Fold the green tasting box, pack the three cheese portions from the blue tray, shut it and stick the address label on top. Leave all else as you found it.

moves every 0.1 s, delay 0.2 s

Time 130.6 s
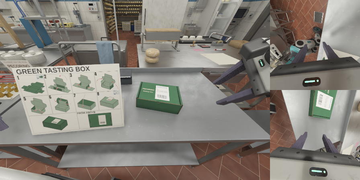C542 R579560312509591541520458588070e624505230 L367588285536586463477547585070e363530238 E513541

hold
hold
L500500500
hold
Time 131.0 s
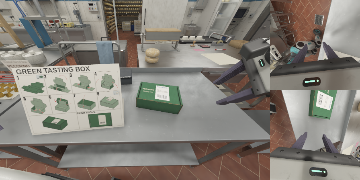C542 R579560312509591541520458588070e624505230 L366587284534586462476547585070e363529237 E513541

hold
hold
hold
hold
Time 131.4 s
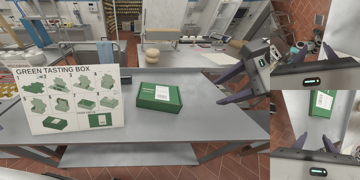C542 R579560312509591541520458588070e624505230 L366587284534586462476547585070e363529237 E513541

hold
hold
hold
hold
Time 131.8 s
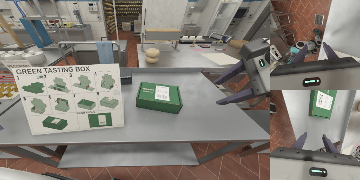C542 R579560312509591541520458588070e624505230 L366587284534586462476547585070e363529237 E513541

done
